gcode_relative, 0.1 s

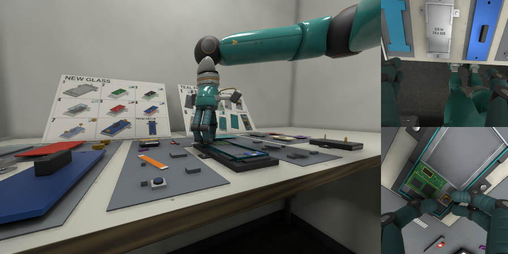R 479 -201 19, -1 -1 -100, -67 74 0, 18, tips 0 -18 129, 12 17 131, -12 17 131. L 367 217 214, 0 0 -100, 0 -100 0, 126, tips 0 75 145, 12 -74 147, -12 -74 147. Base. Camera 178 -33 89, 93 -36 -8, -36 -93 0

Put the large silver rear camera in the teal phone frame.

T1 G91 G1 X-0.1 Y0.0 Z4.8 A0.0 B0.0 C0.0 S18.5
